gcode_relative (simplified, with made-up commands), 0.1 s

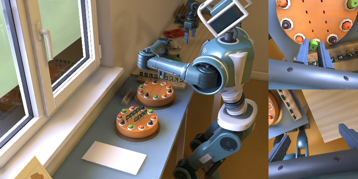R 338 -319 304, 0 0 -100, 0 -100 0, 110. L 408 -77 137, 0 0 -100, 94 -34 0, 20. Base. Camera -308 1497 1070, 43 -74 -51, -87 -50 -1

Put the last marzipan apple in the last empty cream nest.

T2 G91 G1 X1.0 Y-11.3 Z-14.1 A0.0 B0.0 C0.0 S17.7
